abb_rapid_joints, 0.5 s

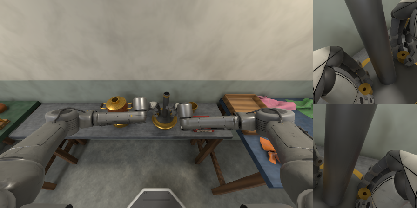R joints 54 46 -85 109 17 -67 117, 636 -115 54, 7 25 -96, 95 -30 -1, 16, tips 16 36 133, 25 67 135, 7 70 136, -11 62 131. L joints 54 36 -79 100 29 -50 78, 634 -8 54, -8 -23 -97, -95 32 1, 16, tips 16 -37 134, 26 -67 135, 6 -70 135, -11 -63 131. Torso joints 704. Base. Head 0 46. Camera 137 1 684, 69 0 -72, 0 -100 0
T_ROB_R: MoveAbsJ [53.9,46.3,-85.4,108.9,17.1,-66.9,117.3], vmax, fine, tool0;
T_ROB_R: g_MoveTo 16.1;
T_ROB_R: Set_thumb [16.2,36.1,133.4];
T_ROB_R: Set_index [24.9,66.6,135.4];
T_ROB_R: Set_middle [6.6,70.1,135.7];
T_ROB_R: Set_ring [-11.2,61.9,131.3];
T_ROB_L: MoveAbsJ [54.0,35.5,-78.6,100.0,28.5,-50.4,77.6], vmax, fine, tool0;
T_ROB_L: g_MoveTo 15.7;
T_ROB_L: Set_thumb [16.4,-37.0,133.6];
T_ROB_L: Set_index [25.6,-67.5,135.3];
T_ROB_L: Set_middle [5.7,-70.2,134.9];
T_ROB_L: Set_ring [-11.4,-62.8,131.4];
Set_torso [704.3];
Set_base [0.0,0.0,0.0];
Set_head [0.0,45.8];

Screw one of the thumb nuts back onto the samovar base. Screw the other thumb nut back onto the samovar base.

T_ROB_R: MoveAbsJ [51.3,35.5,-79.3,105.5,19.6,-95.1,137.9], vmax, fine, tool0;
T_ROB_R: g_MoveTo 1.5;
T_ROB_R: Set_thumb [17.0,47.9,129.7];
T_ROB_R: Set_index [23.5,58.9,133.0];
T_ROB_R: Set_middle [6.3,62.4,133.1];
T_ROB_R: Set_ring [-11.2,61.7,131.2];
T_ROB_L: MoveAbsJ [71.2,38.0,-95.3,92.9,69.6,-23.6,33.8], vmax, fine, tool0;
T_ROB_L: g_MoveTo 0.8;
T_ROB_L: Set_thumb [16.3,-50.6,129.6];
T_ROB_L: Set_index [23.7,-59.3,132.4];
T_ROB_L: Set_middle [6.1,-64.5,133.3];
T_ROB_L: Set_ring [-11.4,-62.6,131.4];
Set_torso [705.4];
Set_base [0.0,-0.1,0.0];
